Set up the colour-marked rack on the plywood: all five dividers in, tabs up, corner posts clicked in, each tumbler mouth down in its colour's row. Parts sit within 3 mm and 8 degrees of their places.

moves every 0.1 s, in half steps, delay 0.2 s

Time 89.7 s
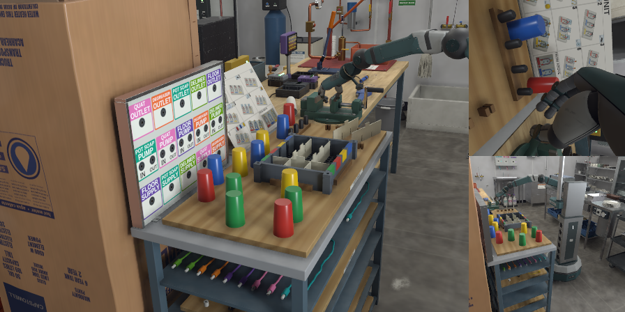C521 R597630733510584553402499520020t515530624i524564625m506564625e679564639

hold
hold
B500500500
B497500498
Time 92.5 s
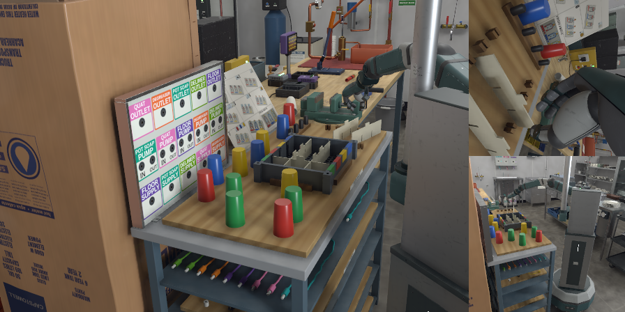C521 R616630697537584539428499569020t515530624i524564625m506564625e636564574

hold
hold
hold
hold
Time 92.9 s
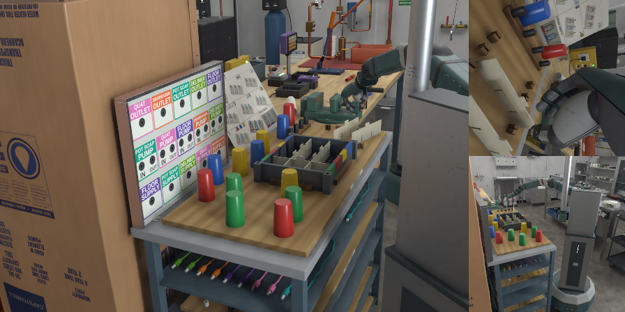C521 R615630696537584539428499569020t515530624i524564625m506564625e634564573

hold
hold
hold
hold
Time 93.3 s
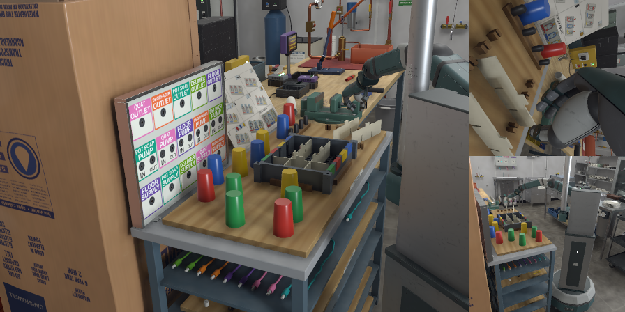C521 R615630696537584539428499570020t515530624i524564625m506564625e635564573

R513508504500502500500
R528520510500504500500
R542530512500506500500
R546536513500506500500
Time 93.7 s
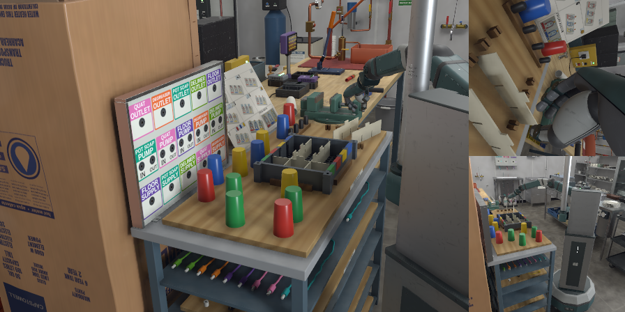C521 R618632697538584538429499571020t515530624i524564625m506564625e636566574

R534536511500506500500
R521532507
R510518501
R504506499
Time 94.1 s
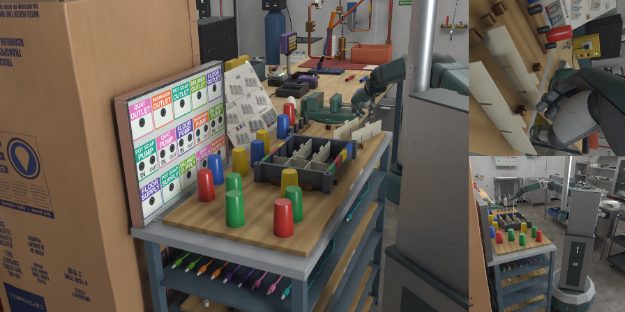C521 R626640699539584537432499573020t515530624i524564625m506564625e639572576

hold
hold
R498516499
R498530499
R500536500
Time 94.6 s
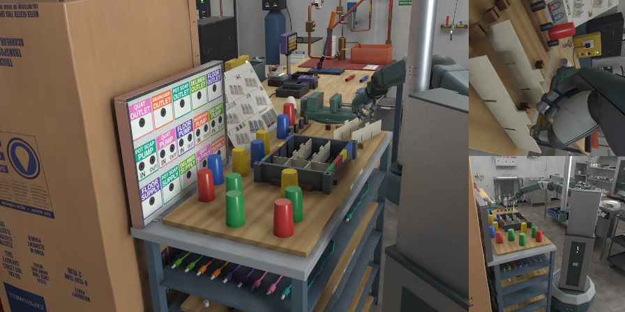C521 R626641699539584537432499573020t515530624i524564625m506564625e639573576

R500532500
R500520500
hold
hold
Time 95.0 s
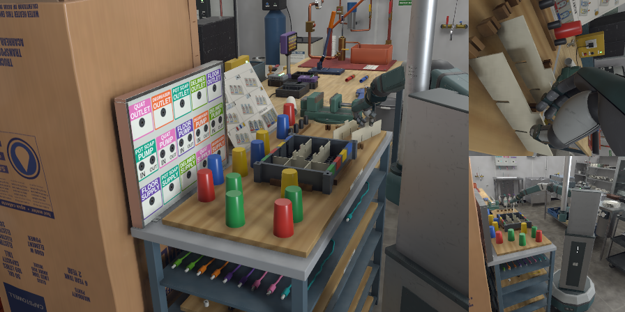C521 R626648699539584537432499573020t515530624i524564625m506564625e638577577

Rt500505500i500495500m500496500
hold
Ri500495500m500496500
Rt500504500i500495500m500496500
